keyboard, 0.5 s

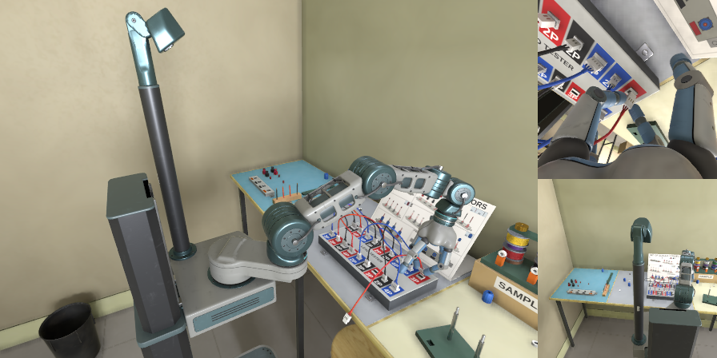R 453 650 730, -28 95 -13, 41 0 -91, 12, tips 0 -15 157, 97 0 156, 0 16 157, -98 0 156. Base. Camera 731, -2 40 92, 100 5 0

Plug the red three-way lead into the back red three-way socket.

> a5 f2 s1 x12
